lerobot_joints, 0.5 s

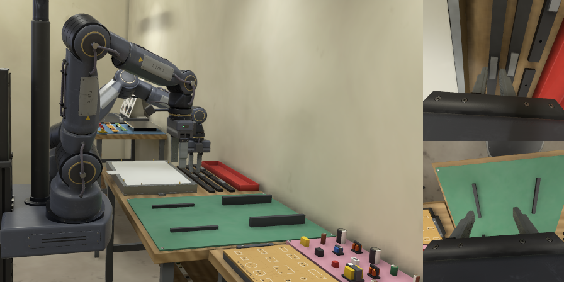R joints -4 0 11 115 -21 71 24, 338 -201 186, 1 0 -100, 1 100 0, 72. L joints 25 47 25 69 -40 69 -82, 575 337 36, 0 0 -100, 100 0 0, 21. Torso joints 445. Base. Camera -70 -1522 465, 35 92 -15, 94 -35 6
{"right_j1.pos": -4.4, "right_j2.pos": 0.3, "right_j3.pos": 11.0, "right_j4.pos": 114.8, "right_j5.pos": -20.7, "right_j6.pos": 71.1, "right_j7.pos": 23.7, "right_grip.pos": 66, "left_j1.pos": 24.8, "left_j2.pos": 47.1, "left_j3.pos": 24.5, "left_j4.pos": 68.8, "left_j5.pos": -40.4, "left_j6.pos": 69.2, "left_j7.pos": -82.4, "left_grip.pos": 19, "t1.pos": 444.8, "forward.pos": 0.0, "left.pos": 0.0, "turn_left.pos": 0.0}

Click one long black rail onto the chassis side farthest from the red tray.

{"right_j1.pos": -4.4, "right_j2.pos": 0.4, "right_j3.pos": 11.0, "right_j4.pos": 114.7, "right_j5.pos": -20.7, "right_j6.pos": 71.1, "right_j7.pos": 23.7, "right_grip.pos": 66, "left_j1.pos": 25.1, "left_j2.pos": 48.5, "left_j3.pos": 23.9, "left_j4.pos": 69.6, "left_j5.pos": -41.0, "left_j6.pos": 67.1, "left_j7.pos": -82.0, "left_grip.pos": 19, "t1.pos": 444.9, "forward.pos": 0.0, "left.pos": 0.0, "turn_left.pos": 0.0}
